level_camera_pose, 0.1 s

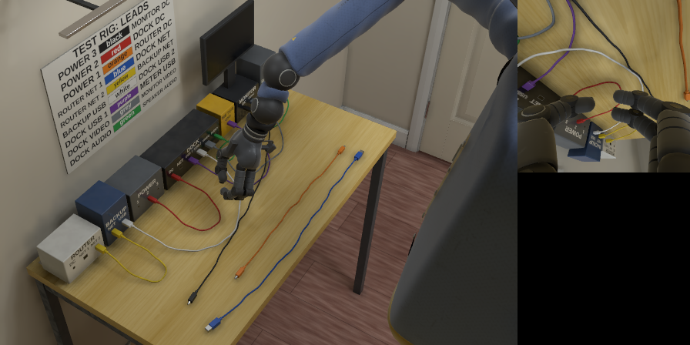R -83 1283 1280, -41 91 -11, 38 6 -92, 26, tips 0 -25 159, 15 23 160, -15 23 160. Base. Camera 1370, 0 69 72, 100 0 0
R479821570459591489538506408026t500500500i500500500m500500500 B500500500

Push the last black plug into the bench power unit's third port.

R477821557464592484549504413025
